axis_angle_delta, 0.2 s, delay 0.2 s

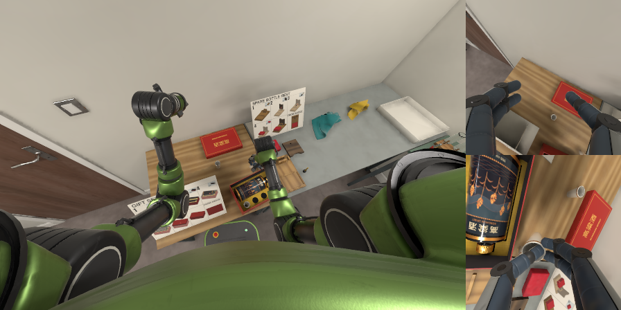R 464 -179 967, 32 25 -91, 67 62 40, 0, tips 0 -7 144, 12 5 146, -12 6 146. L 576 178 1297, 45 35 -82, 61 -80 0, 70, tips 0 44 145, 12 -43 146, -12 -42 147. Base. Camera 98 -9 1783, 47 -6 -88, -13 -99 0

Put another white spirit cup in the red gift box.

right position: -8.1 -5.3 1.4; rotation: -0.36 0.10 0.93 35.3; thumb: 0.0 1.1 -0.5; index: 0.0 -0.8 -0.4; middle: 0.0 -0.8 -0.4
left position: 0.0 0.0 0.0; gripper: 7.0; thumb: 0.0 0.0 0.0; index: 0.0 0.0 0.0; middle: 0.0 0.0 0.0
base: 0.0 0.0 0.0
